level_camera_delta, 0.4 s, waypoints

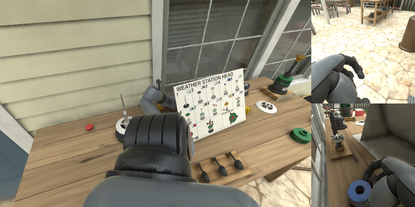R 112 635 692, 15 82 56, 94 6 -34, 23, tips 17 19 108, 26 73 108, 6 44 67, -13 40 59. L -581 426 -476, -49 82 29, 38 -9 92, 24, tips 17 -18 107, 26 -74 109, 6 -43 75, -13 -40 67. Base. Head -85 42. Camera 1405, 0 67 74, 100 0 0

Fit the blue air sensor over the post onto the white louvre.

R499471500500496500485t501508498i500492498m500500497r500501498 L500500500500500500499t500501500i500500500m500500499r500500500 B500500500 E501500
